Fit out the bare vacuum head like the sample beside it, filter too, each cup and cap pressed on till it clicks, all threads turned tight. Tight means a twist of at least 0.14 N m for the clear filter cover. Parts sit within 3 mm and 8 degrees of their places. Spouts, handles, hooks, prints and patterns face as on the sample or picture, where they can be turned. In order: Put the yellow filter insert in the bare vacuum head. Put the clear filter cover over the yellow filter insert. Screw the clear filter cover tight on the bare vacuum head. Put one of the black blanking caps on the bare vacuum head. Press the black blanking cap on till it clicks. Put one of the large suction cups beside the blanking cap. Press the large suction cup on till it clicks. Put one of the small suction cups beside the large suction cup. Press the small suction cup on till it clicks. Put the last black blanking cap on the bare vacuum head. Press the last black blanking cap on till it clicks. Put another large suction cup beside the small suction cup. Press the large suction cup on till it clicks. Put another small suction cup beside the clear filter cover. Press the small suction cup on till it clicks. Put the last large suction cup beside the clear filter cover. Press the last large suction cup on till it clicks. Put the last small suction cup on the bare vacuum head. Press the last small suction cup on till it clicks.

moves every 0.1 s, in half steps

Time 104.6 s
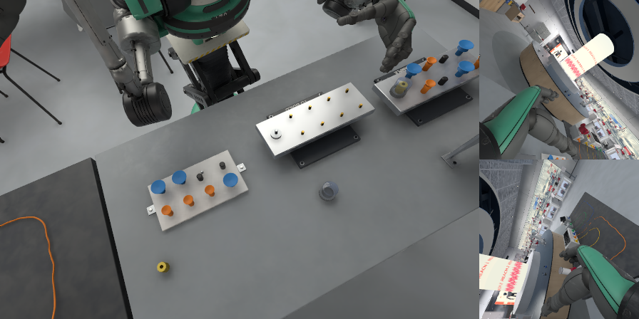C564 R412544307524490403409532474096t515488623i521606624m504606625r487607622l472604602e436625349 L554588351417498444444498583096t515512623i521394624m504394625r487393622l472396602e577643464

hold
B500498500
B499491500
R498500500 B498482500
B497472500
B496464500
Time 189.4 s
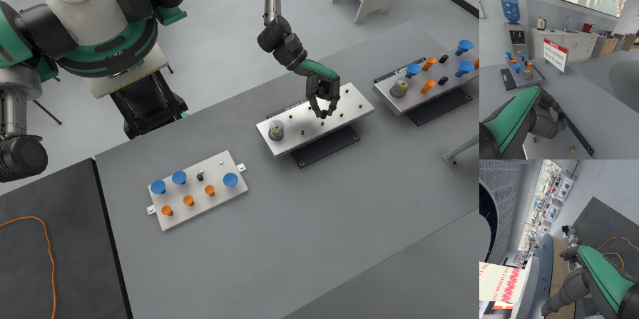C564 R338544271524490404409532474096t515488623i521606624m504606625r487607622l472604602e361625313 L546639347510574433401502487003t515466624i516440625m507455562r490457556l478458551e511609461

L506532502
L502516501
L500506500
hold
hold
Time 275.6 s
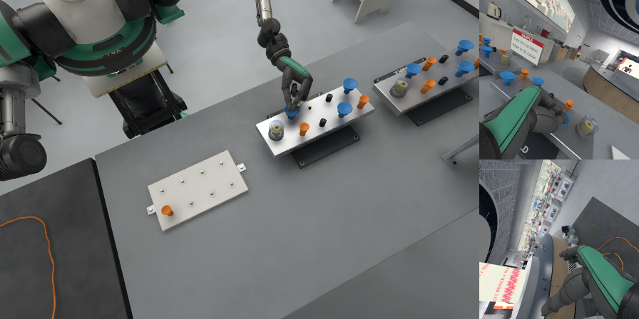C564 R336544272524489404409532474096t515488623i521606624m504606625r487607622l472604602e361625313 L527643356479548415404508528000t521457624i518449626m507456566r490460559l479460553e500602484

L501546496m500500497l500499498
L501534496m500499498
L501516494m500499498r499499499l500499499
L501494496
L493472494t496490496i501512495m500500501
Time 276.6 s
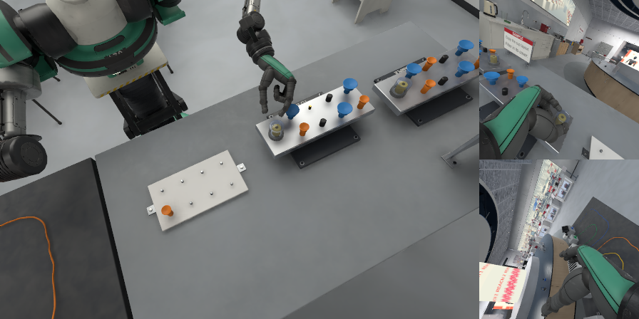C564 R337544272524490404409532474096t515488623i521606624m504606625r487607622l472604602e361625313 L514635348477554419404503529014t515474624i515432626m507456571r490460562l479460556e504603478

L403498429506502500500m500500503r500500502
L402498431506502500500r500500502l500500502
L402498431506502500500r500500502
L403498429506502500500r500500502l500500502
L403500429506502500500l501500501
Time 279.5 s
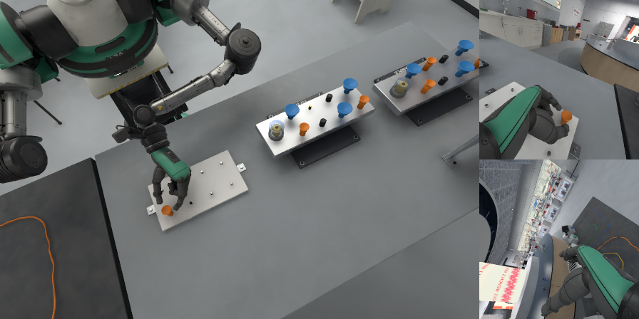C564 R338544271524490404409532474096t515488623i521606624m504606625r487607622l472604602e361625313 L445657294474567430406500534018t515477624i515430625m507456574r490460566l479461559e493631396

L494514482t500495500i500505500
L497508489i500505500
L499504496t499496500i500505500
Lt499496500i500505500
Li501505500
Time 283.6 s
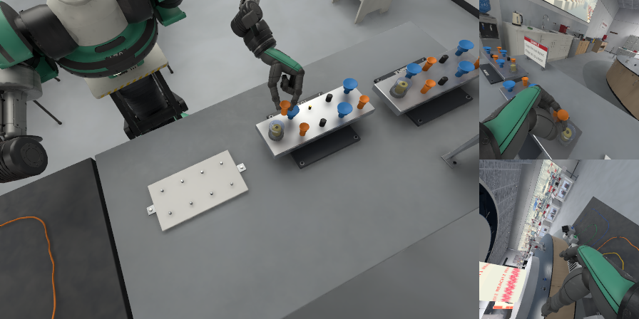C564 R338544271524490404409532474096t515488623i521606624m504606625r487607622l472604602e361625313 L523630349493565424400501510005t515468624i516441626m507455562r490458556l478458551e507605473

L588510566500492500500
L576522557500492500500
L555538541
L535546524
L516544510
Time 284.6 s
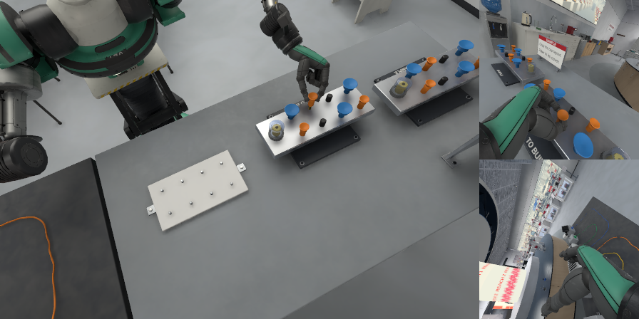C564 R338544271524490404409532474096t515488623i521606624m504606625r487607622l472604602e361625313 L541641362497564423400501505005t515468624i516441626m507455562r490457556l478458551e501600483

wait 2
L500504500
L500508500
L500514500
L500514500
L500514500
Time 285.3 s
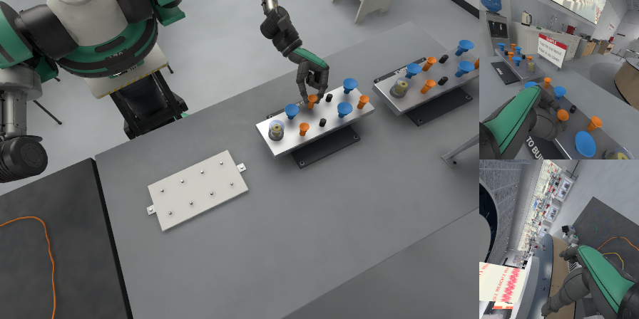C564 R338544271524490404409532474096t515488623i521606624m504606625r487607622l472604602e361625313 L541643362497564424400501505005t515468624i516441626m507455562r490457556l478458551e501601482

L500512500
L500508500t500487496i503515495
L500504500
hold
hold
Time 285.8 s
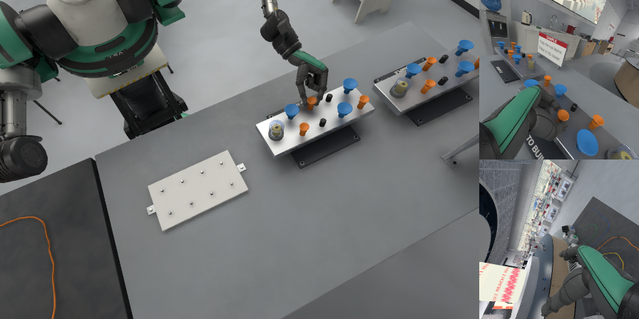C564 R338544271524490404409532474096t515488623i521606624m504606625r487607622l472604602e361625313 L541645362497564423400501505005t515468624i517441626m507455562r490457556l478458551e501601482

L500502500t500490497i501511496
L500504500t500497499i500504499
L499502502t500501500i500499500
L499498504t500501500i500499500
L498498506t500502500i500498500
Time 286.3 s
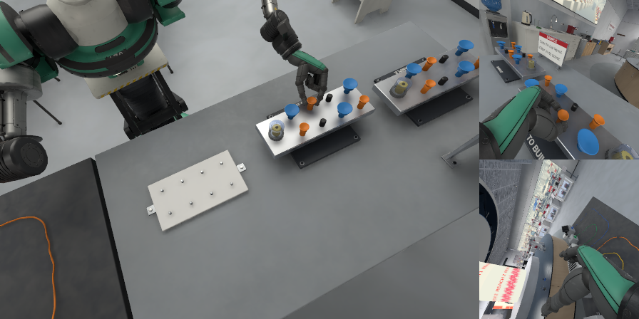C564 R338544271524490404409532474096t515488623i521606624m504606625r487607622l472604602e361625313 L541646362497564423400501505007t515469624i516440626m507455562r490457556l478458551e501601482

L500496508t500502500i500498500
L500492516t500505500i500494500m500500502r500501501l500501501
L501486521t500503500i499495499m500501506r501503503l500500503
L500478515r500502506l500501504e488496515
L499474504t500497501i499505500m499501510r500501509l501502508
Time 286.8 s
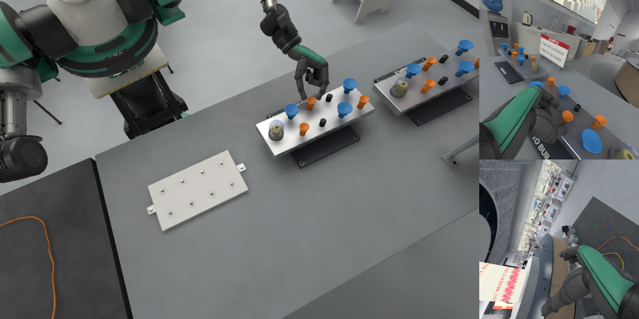C564 R338544271524490404409532474096t515488623i521606624m504606625r487607622l472604602e361625313 L541643366497564423400501505014t515473624i516434625m507456567r490460559l478459554e499599485

L498478493t500495500i499504500l501502506
L500484485t500495500i500505500
L500492485t500494500i501506500
L499498487
L498502491t500496500i500505500
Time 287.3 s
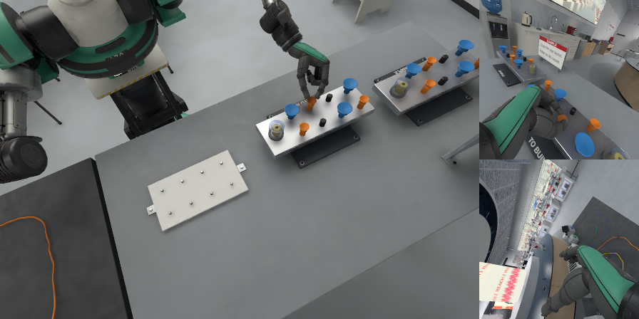C564 R338544271524490404409532474096t515488623i521606624m504606625r487607622l472604602e361625313 L541640363497564423400501505002t515466625i516441626m506456574r490460566l479461560e500600484

L499506496t500495500i500506500
L501510498t500495500i501506500
L500514500t500495500i501506499
L500522500t500498499i501503499
L500532500t499496498i501505498m500500499r500500499
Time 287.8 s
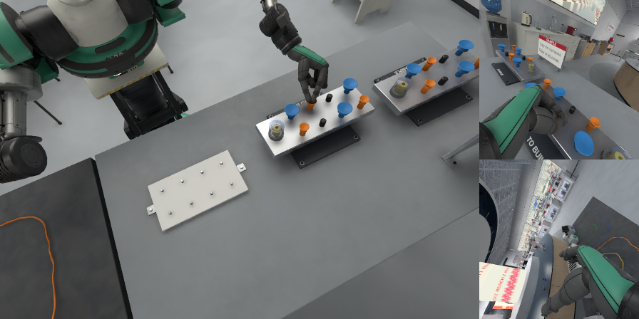C564 R337544272524490404409532474096t515488623i521606624m504606625r487607622l472604602e361625313 L540642363497564423400501505000t519461625i517448625m506456574r490460566l479461560e500601483

L502540501t497491497i501509497m500500497r500500497l500500498
L504546499t496486495i502513495l501500497
L504550499m500500497r500500497
L503554497m500500497r500500497l501499497
Lm500500497
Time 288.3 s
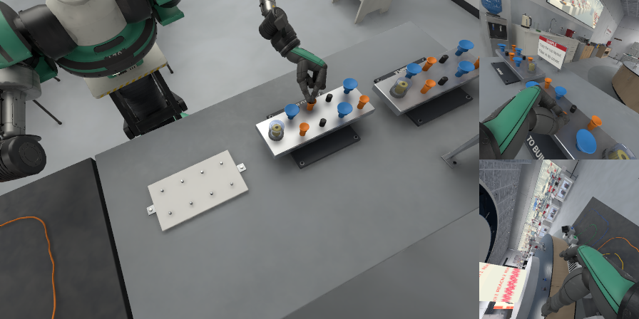C564 R336544272524489404409532474096t515488623i521606624m504606625r487607622l472604602e361625313 L540643363498562421400503505000t524460624i518451625m506456571r490460563l479461557e500601483

L503552495m500500497r500500497l500500498
Lm500500497r500499497l500500498
hold
Lm500500497r500499497l500499498
L502546494
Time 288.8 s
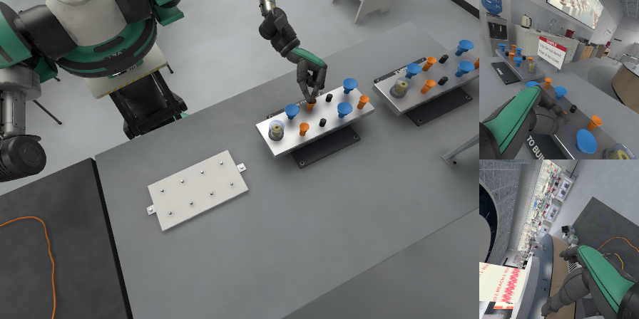C564 R336544272524489404409532474096t515488623i521606624m504606625r487607622l472604602e361625313 L540643363498562421400503505000t524460624i519452625m506456566r490459558l479460553e500601483

L502534494m501500497r500499498l500499498
L502518494
L502496494m500499498r500499499l500499499
L501482496
L502474501r499498499
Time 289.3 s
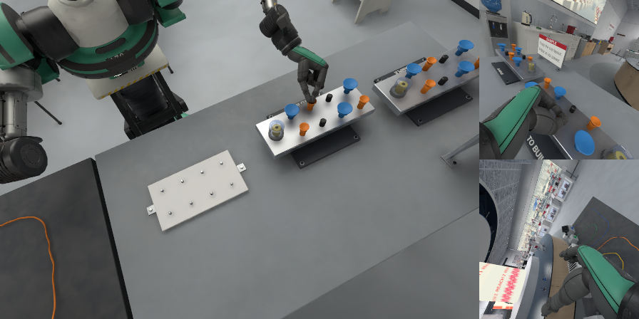C564 R338544271524490404409532474096t515488623i521606624m504606625r487607622l472604602e361625312 L540642362496564423400501505000t519461624i518451625m506455563r490458556l478458551e500601483

L497464510t497491497i501507497m500500501r500499500
L489452520t496509500i498489501m500501505r500501504l500500502
L477442527t495529501i497468501m500502508r500502509l501503505
L462436534t496535501i498465501m500500506r500501506l501504506
L454438536i499471499m500500504r500501503l501502506e463482540
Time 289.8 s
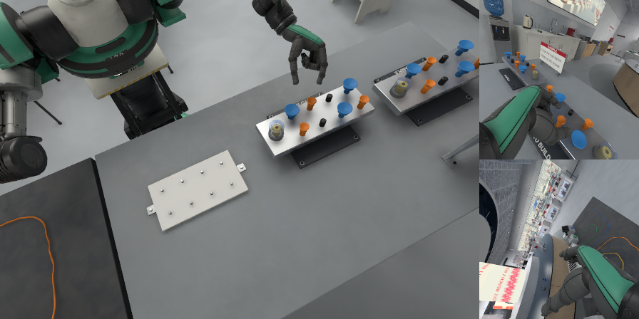C564 R338544271524490404409532474096t515488623i521606624m504606625r487607622l472604602e361625313 L535628368497564423400501505035t515488625i515419627m506456570r490459563l479462557e495596489

L456442534t500513499m500500505r500500502
L464450528
L472464522r500500502
L480472515
L487482509r500501501
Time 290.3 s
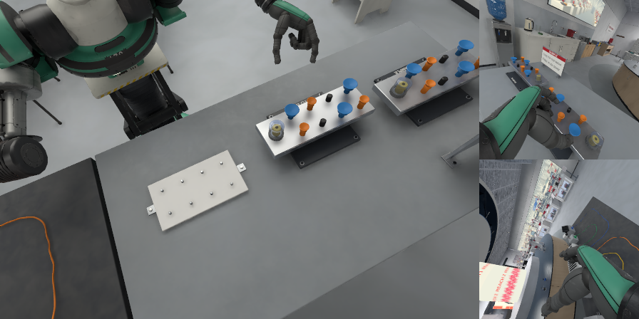C564 R338544271524490404409532474096t515488623i521606624m504606625r487607622l472604602e361625313 L528618374497564423400501505047t515496624i515411625m506457574r490459565l479461559e488593496

L492490506
Lr500500501
hold
hold
hold
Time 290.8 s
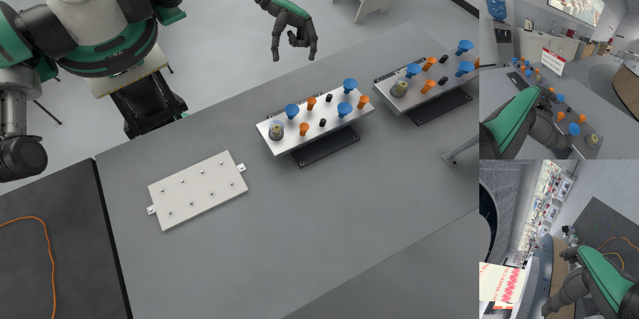C564 R338544271524490404409532474096t515488623i521606624m504606625r487607622l472604602e361625313 L527617375497564423400501505047t515496624i515411625m506457574r490460566l479461559e487593497

hold
hold
hold
hold
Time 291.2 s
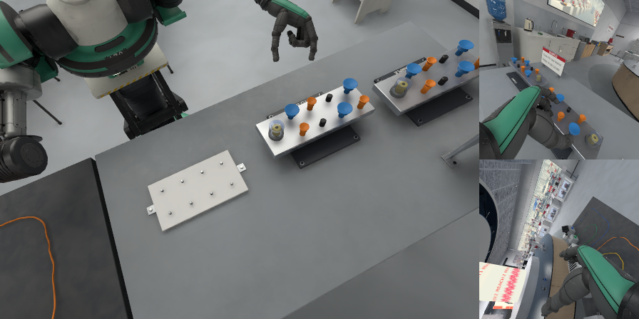C564 R338544271524490404409532474096t515488623i521606624m504606625r487607622l472604602e361625313 L527617375497564423400501505047t515496624i515411625m506457574r490460566l479461559e487593497

hold
hold
L500500500
hold
hold
hold
hold
hold
hold
hold
hold
hold
L500500500
done
